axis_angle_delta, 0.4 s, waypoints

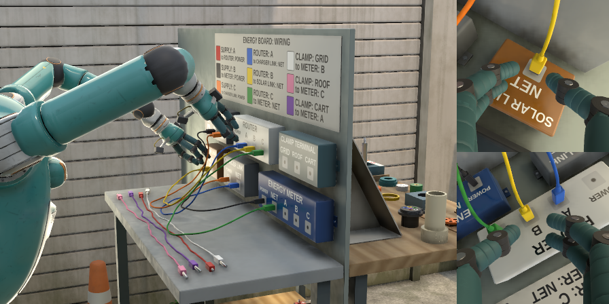R 611 -2 241, 70 19 -69, 16 89 42, 27, tips 0 -22 146, 12 22 147, -12 21 146. L 634 360 97, 69 -17 -70, -18 90 -40, 34, tips 0 22 146, 12 -22 147, -12 -36 149. Base. Camera 27 -1535 510, 34 92 -19, 94 -35 -1

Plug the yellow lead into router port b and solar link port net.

right position: 0.0 0.0 0.0; gripper: 2.7; thumb: 0.0 0.0 0.0; index: 0.0 0.0 0.0; middle: 0.0 0.0 0.0
left position: -1.8 0.0 1.6; rotation: -0.40 0.89 -0.22 0.1; gripper: 2.7; thumb: 0.0 0.0 -0.1; index: 0.0 0.0 0.0; middle: 0.0 1.3 -0.2
base: 0.0 0.0 0.0
